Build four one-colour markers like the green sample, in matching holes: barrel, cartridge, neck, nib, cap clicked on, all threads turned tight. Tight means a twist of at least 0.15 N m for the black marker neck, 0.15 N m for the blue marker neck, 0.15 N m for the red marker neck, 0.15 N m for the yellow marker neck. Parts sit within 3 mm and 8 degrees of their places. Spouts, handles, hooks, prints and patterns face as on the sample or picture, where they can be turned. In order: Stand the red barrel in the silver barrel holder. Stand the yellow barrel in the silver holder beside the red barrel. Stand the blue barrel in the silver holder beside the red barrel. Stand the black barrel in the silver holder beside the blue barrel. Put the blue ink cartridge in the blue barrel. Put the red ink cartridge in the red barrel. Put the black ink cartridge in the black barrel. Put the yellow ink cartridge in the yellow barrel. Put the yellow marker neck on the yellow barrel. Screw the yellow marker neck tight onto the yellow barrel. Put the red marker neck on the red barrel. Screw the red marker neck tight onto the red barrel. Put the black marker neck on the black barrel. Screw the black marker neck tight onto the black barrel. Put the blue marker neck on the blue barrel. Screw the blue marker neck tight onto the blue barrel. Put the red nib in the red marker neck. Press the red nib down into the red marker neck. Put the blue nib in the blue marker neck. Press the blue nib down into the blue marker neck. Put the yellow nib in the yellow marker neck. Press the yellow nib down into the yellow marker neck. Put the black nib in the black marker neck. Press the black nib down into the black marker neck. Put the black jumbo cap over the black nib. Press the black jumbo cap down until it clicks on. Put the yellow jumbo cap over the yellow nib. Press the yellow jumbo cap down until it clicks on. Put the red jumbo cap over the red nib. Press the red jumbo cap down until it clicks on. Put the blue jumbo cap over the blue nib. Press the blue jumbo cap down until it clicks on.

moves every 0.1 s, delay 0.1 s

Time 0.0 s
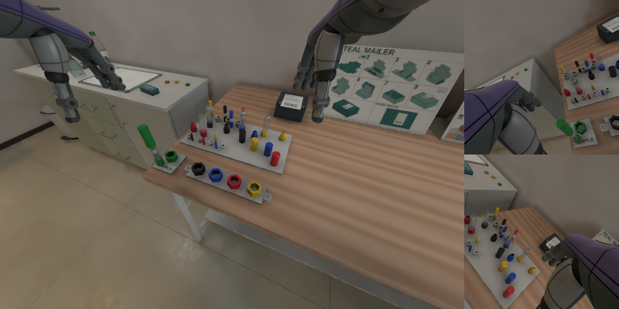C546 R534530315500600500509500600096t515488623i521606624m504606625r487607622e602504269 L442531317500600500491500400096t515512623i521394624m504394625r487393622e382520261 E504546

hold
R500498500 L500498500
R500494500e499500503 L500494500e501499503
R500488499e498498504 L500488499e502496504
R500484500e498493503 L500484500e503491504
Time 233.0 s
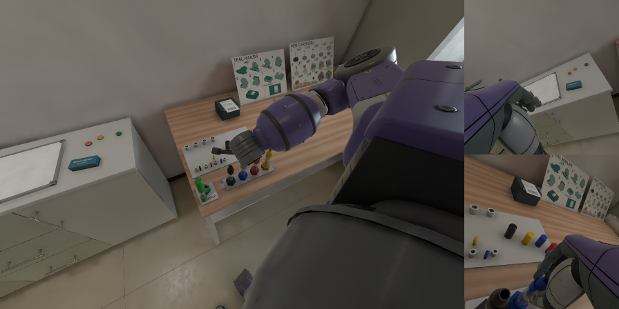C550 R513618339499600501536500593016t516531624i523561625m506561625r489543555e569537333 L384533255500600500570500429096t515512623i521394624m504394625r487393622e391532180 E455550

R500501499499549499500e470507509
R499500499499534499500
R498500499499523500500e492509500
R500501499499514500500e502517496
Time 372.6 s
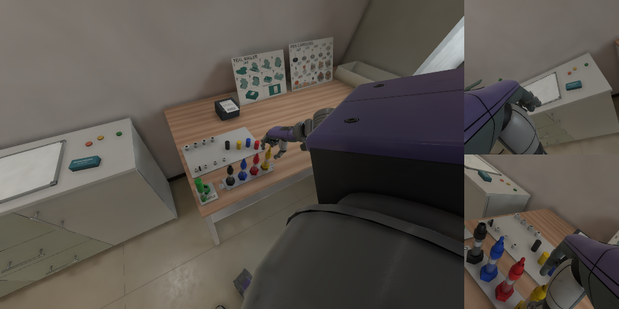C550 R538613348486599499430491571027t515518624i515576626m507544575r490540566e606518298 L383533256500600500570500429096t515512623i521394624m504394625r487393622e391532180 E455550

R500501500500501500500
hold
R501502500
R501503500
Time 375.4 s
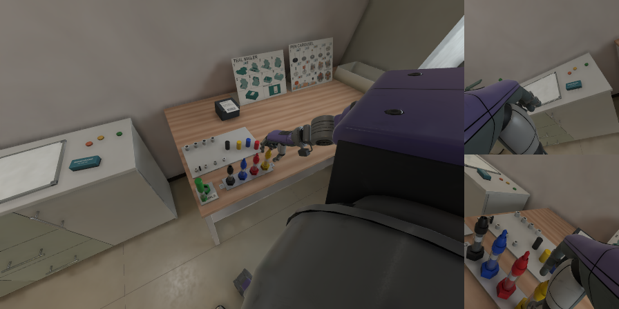C550 R538617348485599501430489571027t515518624i515576626m507543574r490540566e607524297 L383533256500600500570500429096t515512623i521394624m504394625r487393622e391532181 E455550

hold
R502513499
hold
R503514499m500502508
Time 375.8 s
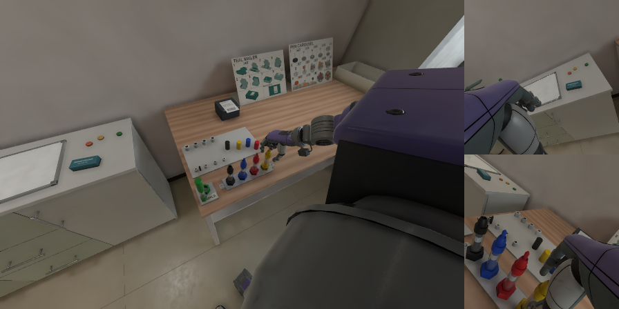C550 R538617349485599501430489571027t515518624i515576626m506542574r490540566e607525297 L383533256500600500570500429096t515512623i521394624m504394625r487393622e391532181 E455550

R503515499
hold
hold
R503511499t501502501i500496500m499501505
R503507499t501508501i500491500m499501502
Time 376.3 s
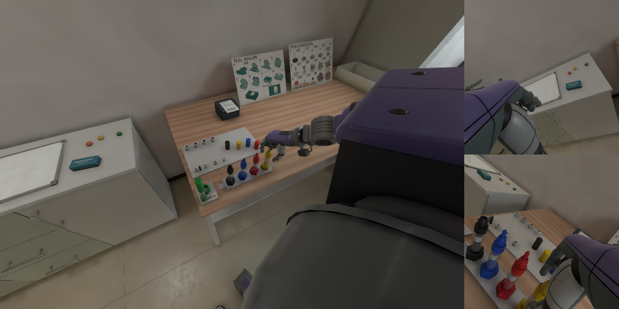C550 R538618349485599502430488571027t515518624i515576626m507542573r490540566e607525297 L383533256500600500570500429096t515512623i521394624m504394625r487393622e391532181 E455550

R502501499t500506500i500494500m500501501
R502493499t500506499i500494499m500501500r500500499
R500485499499501500500t500511497i501489497m500500497r500500497
R497480499500503499500t501513497i502486497
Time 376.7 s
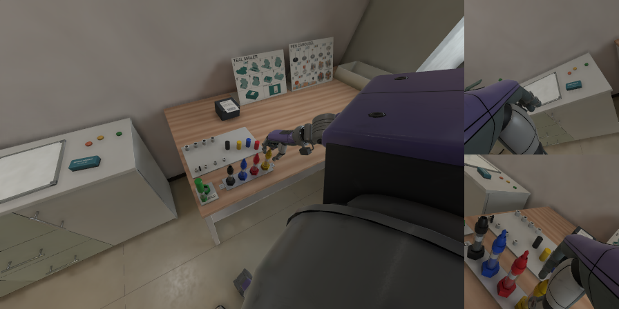C550 R539616347486599500430491571017t515524624i515569626m506544574r490540566e606521297 L383533256500600500570500429096t515512623i521394624m504394625r487393622e391532180 E455550

R485478500500505499500m500500497r500500497
R472479500499507498500t500497502i499504502m500500503r500500503
R458485500499508498500t499495502i498505502r500500503
R449492500500507498500t500501500i500499500m500500501r500500501
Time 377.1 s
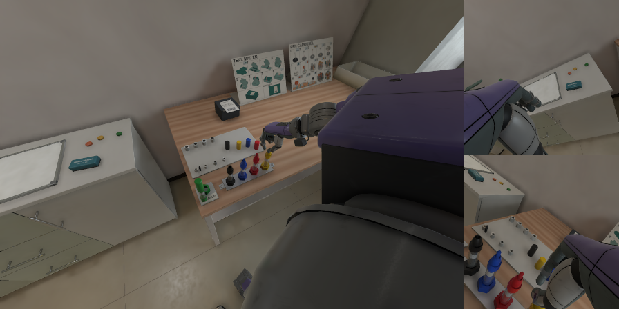C550 R532607348488599500436492576000t516535622i517558623m506543571r490540563e607520296 L383533256500600500570500429096t515512623i521394624m504394625r487393622e391532180 E455550

R446497500500507498500t499498501i499502501m500500501r500500501
R446499500500507498500
R445501500500507498500
R446501500500507498500
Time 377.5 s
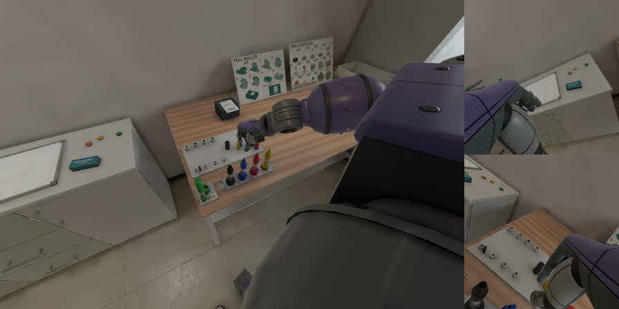C550 R512605348490600500443494582005t515532624i516561625m506543573r490540565e597530313 L383533256500600500570500429096t515512623i521394624m504394625r487393622e391532180 E455550

R447501500500508498500
R446501499500508498500
R446504499499507497500e435507531
R448509499499507498500e435508523
